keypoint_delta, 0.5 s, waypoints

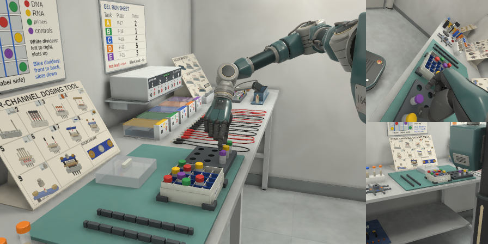R 118 345 928, 0 100 0, -35 0 -94, 26, tips 15 18 124, 16 76 125, 6 43 74, -10 40 66, -22 39 60. Camera 439, 0 28 96, 100 2 0

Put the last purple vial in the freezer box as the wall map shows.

R500521500497500491504500509t500507500i499493500m500500499r500500500l500500500
